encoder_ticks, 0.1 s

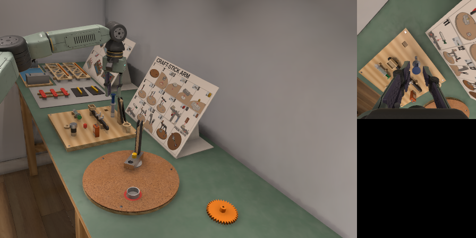R joints -52 103 84 69 80 100 128, 813 179 118, 0 0 -100, 57 -82 0, 30. Torso joints 607. Base. Camera 82 -665 560, 74 51 -44, 61 -78 13
1453,3221,3002,2829,2955,3191,3499,30,607,0,0,2048

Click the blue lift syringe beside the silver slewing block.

1450,3218,3004,2837,2956,3188,3496,31,607,0,0,2048
